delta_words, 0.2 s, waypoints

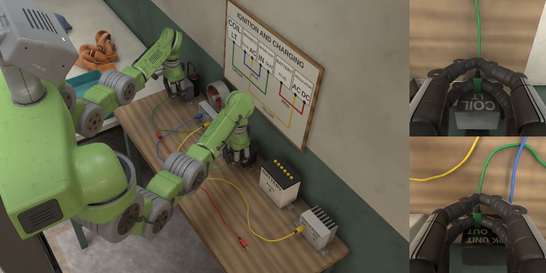R 104 1143 998, -2 100 -1, -55 0 83, 0, tips 19 -2 147, 18 7 148, -18 11 145, -18 -12 146. L -117 1145 1348, 2 100 1, -51 0 86, 0, tips 18 4 145, 18 -6 146, -18 -11 146, -18 12 146. Base. Camera 1189, 0 72 70, 100 0 0

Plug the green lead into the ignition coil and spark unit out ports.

R right 6 up 1 away 4 tipright 1t500530480i500457467m500463474r500539474 L right 6 up 2 away 4 tipaway 0t501474482i500538471m500541472r500459472 B500500500
